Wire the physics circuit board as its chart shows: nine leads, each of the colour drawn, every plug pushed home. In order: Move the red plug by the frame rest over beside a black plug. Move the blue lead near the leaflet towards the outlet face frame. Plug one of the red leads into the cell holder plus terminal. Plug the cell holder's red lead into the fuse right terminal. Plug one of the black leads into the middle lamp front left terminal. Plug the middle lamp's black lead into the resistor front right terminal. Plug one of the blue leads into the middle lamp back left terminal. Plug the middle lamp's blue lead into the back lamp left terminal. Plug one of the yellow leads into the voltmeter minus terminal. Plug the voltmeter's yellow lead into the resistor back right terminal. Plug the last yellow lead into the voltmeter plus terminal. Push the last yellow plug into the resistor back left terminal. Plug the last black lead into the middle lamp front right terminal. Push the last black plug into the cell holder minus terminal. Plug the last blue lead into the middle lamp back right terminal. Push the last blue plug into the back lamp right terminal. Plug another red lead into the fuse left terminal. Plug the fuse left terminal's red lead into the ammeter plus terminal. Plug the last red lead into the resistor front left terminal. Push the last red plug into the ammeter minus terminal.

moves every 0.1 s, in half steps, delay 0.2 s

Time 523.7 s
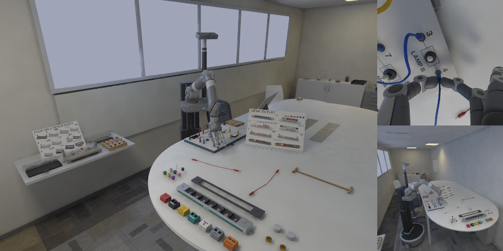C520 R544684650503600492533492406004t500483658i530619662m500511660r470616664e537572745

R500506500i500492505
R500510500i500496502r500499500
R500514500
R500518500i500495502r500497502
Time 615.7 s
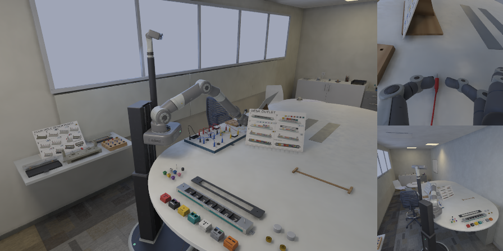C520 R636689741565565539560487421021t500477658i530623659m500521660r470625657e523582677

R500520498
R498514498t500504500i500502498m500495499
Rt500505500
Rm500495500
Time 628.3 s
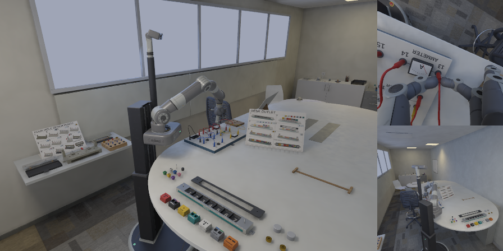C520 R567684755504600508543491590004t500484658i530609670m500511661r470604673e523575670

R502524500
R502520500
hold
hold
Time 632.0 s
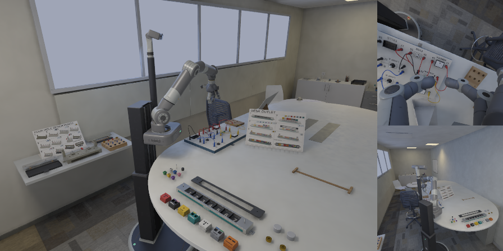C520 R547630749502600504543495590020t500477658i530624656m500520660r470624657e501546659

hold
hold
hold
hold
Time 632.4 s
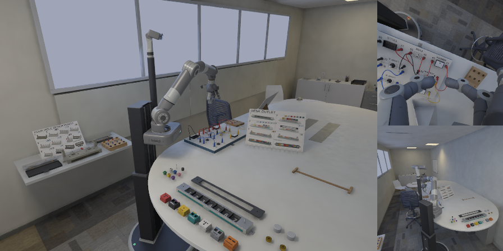C520 R547630749502600504543495590020t500477658i530624656m500520660r470624657e501546659

done
